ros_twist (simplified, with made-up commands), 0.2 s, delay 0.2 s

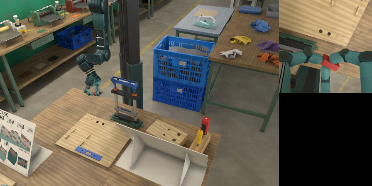R 229 257 274, 1 0 -100, 46 -89 1, 16, tips 0 -16 136, 15 8 136, -14 8 136. Base. Camera 423 1502 1166, -31 -75 -59, -92 39 -2

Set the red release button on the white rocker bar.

twist: {linear: {x: -0.181, y: 0.041, z: 0.156}, angular: {x: 0.03, y: -0.01, z: 0.15}}
gripper: {position: 0.000}
thumb: {thumb_x: 0.000, thumb_y: 0.000, thumb_z: 0.000}
index: {index_x: 0.000, index_y: 0.000, index_z: 0.000}
middle: {middle_x: 0.000, middle_y: 0.000, middle_z: 0.000}
cmd_vel: {linear: {x: 0.000, y: 0.000}, angular: {z: 0.00}}
